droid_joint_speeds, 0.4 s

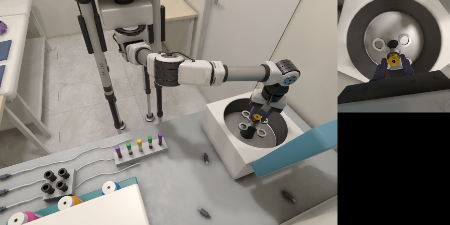R joints -2 110 -98 75 -69 88 115, 705 386 183, 0 0 -100, -64 -77 0, 37. Torso joints 591. Base. Camera 1017 -130 775, -59 24 -77, 35 94 3

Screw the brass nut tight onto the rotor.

[0.01, -0.11, 0.15, 0.00, -0.15, 0.11, -1.93, 0.66, 0.000, 0.000, 0.000, 0.000]
